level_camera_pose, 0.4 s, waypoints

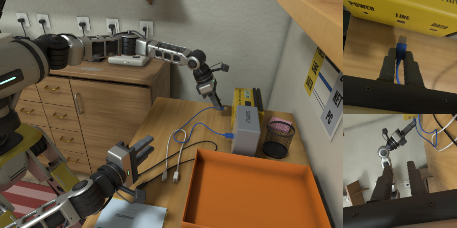R -57 430 504, 57 -1 82, 1 100 1, 26. L 193 498 829, 47 87 -11, -22 0 -98, 15. Base. Camera 552, 1 55 84, 100 -1 0
R486607376557499582501600501026 L548624457547587489478500402015 B500500500

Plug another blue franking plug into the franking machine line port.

L549625457548587489478500402000
